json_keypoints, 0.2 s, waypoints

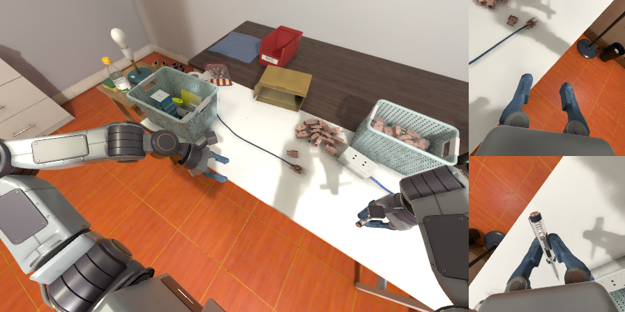R 472 -232 115, -17 12 -98, 56 83 0, 4. L 362 176 152, 38 -67 -64, -87 -50 0, 44. Base. Camera 215 37 576, 42 28 -87, 55 -83 0
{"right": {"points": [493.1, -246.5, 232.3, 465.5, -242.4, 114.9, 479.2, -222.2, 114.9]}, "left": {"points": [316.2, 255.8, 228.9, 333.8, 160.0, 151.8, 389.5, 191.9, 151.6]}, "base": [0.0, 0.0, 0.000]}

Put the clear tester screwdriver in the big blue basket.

{"right": {"points": [493.0, -246.6, 262.1, 466.7, -240.6, 144.8, 477.9, -224.0, 144.8]}, "left": {"points": [316.5, 256.2, 258.1, 334.2, 160.4, 181.0, 389.9, 192.3, 180.9]}}
